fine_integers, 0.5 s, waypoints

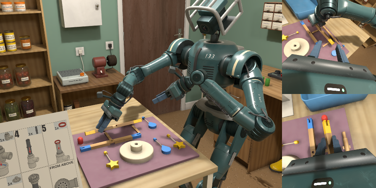R 669 -65 61, 59 -12 -80, -14 -99 4, 23. L 442 61 190, 49 -67 -56, -82 -57 -4, 47. Base. Camera 1115 916 639, -53 -77 -36, -82 57 -1
66851,-6535,6086,28973,-1890,9590,2289,44165,6128,18997,21726,-11590,11873,4690,0,0,0

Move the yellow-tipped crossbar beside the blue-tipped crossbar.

66139,-6042,4194,28759,-1761,9383,41,44164,6093,19005,21728,-11593,11873,4690,-8,19,-1
